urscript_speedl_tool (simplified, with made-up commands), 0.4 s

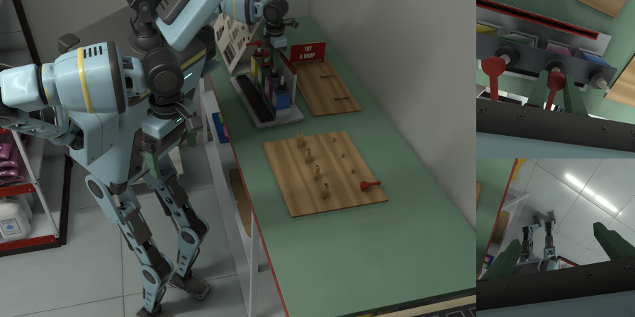R -140 662 747, 0 100 0, -56 0 -83, 110. L 131 900 1542, 2 100 1, 32 1 -95, 24. Base. Camera 1091, 0 67 75, 100 0 0

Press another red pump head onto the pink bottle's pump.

right: speedl(in_tool([0.000, 0.000, 0.000, 0.00, 0.00, 0.00]), a=5)
right: rq_move(0)
left: speedl(in_tool([0.001, 0.002, 0.012, 0.00, 0.00, 0.00]), a=5)
left: rq_move(252)
set_base([0.000, 0.000, 0.000])
